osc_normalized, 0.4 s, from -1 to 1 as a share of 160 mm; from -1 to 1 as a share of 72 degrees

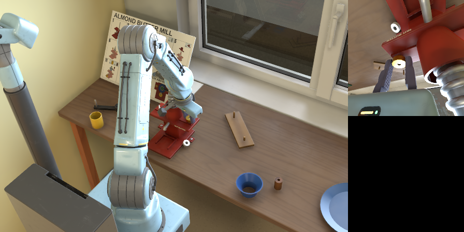R 517 131 124, 12 -2 -99, 21 98 0, 27. Camera -475 -620 1295, 56 46 -68, 58 -81 -7

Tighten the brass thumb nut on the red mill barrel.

[0.014, -0.002, 0.006, 0.000, 0.000, -0.126, 1.00]
